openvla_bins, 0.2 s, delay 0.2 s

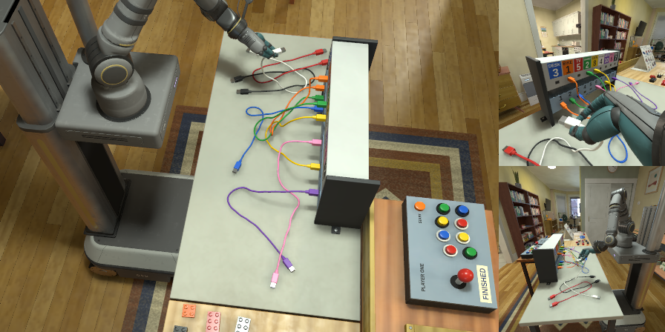R 71 -337 1481, 66 15 74, 36 80 -48, 3, tips 13 29 104, 13 52 105, 6 38 52. Base. Camera 1262, 0 -52 -86

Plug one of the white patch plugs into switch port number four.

134 158 117 128 139 150 1 128 128 128 128 128 128 128 128 128 128 128 128
